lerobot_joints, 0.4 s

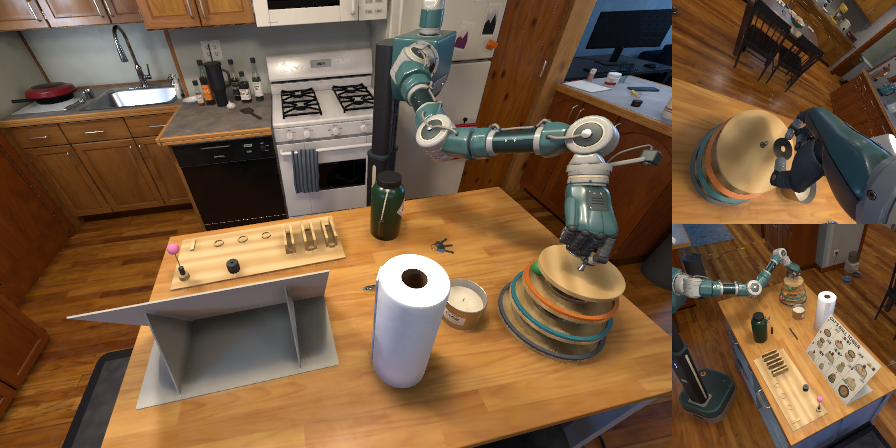R joints 61 49 -26 56 21 -86 48, 629 -577 216, -1 1 -100, 45 -89 -1, 18, tips 17 23 107, 17 69 108, 6 45 65, -10 42 58, -22 41 52. Torso joints 816. Base. Camera 495 -1196 667, -46 62 -64, 82 57 -4
{"j1.pos": 60.6, "j2.pos": 48.7, "j3.pos": -25.5, "j4.pos": 56.4, "j5.pos": 20.7, "j6.pos": -86.2, "j7.pos": 48.2, "grip.pos": 19, "thumb_x.pos": 16.7, "thumb_y.pos": 23.4, "thumb_z.pos": 107.0, "index_x.pos": 16.9, "index_y.pos": 68.7, "index_z.pos": 108.5, "middle_x.pos": 6.1, "middle_y.pos": 45.0, "middle_z.pos": 64.5, "ring_x.pos": -10.0, "ring_y.pos": 41.8, "ring_z.pos": 57.9, "little_x.pos": -21.5, "little_y.pos": 41.3, "little_z.pos": 52.3, "t1.pos": 815.6, "forward.pos": 0.0, "left.pos": 0.0, "turn_left.pos": 0.0}

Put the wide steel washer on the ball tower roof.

{"j1.pos": 63.4, "j2.pos": 45.7, "j3.pos": -26.8, "j4.pos": 49.6, "j5.pos": 18.5, "j6.pos": -82.2, "j7.pos": 48.1, "grip.pos": 3, "thumb_x.pos": 16.6, "thumb_y.pos": 25.5, "thumb_z.pos": 105.8, "index_x.pos": 17.5, "index_y.pos": 63.6, "index_z.pos": 106.7, "middle_x.pos": 6.1, "middle_y.pos": 45.0, "middle_z.pos": 64.4, "ring_x.pos": -10.0, "ring_y.pos": 41.9, "ring_z.pos": 58.3, "little_x.pos": -21.2, "little_y.pos": 41.4, "little_z.pos": 52.2, "t1.pos": 815.6, "forward.pos": -0.1, "left.pos": 0.0, "turn_left.pos": 0.0}
